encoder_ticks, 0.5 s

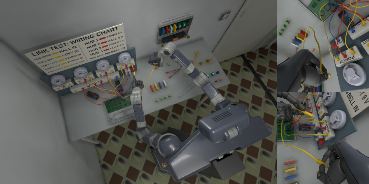R joints -4 82 -36 42 46 -89 -14, 645 3 319, -12 -12 -99, 70 70 -17, 0, tips 18 35 106, 19 55 108, 6 45 63, -10 43 56, -22 42 50. L joints 29 38 -27 104 36 -83 -172, 614 188 327, 97 -25 0, 7 25 97, 0, tips 14 -38 125, 17 -54 126, 6 -44 67, -10 -42 60, -22 -40 54. Torso joints 691. Base. Camera 85 357 1474, 34 -12 -93, -41 -91 -3
2003,2975,1644,2529,2575,1033,1891,0,18,35,106,19,55,108,6,45,63,-10,43,56,-22,42,50,2378,2480,1739,3230,2460,1106,92,0,14,-38,125,17,-54,126,6,-44,67,-10,-42,60,-22,-40,54,691,0,0,2048

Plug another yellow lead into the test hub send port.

2004,2975,1644,2532,2575,1032,1892,0,19,47,101,22,41,98,6,44,63,-10,43,56,-22,41,51,2378,2480,1739,3232,2460,1105,93,0,16,-45,123,17,-47,124,6,-44,67,-10,-42,59,-21,-40,53,691,35,140,2105
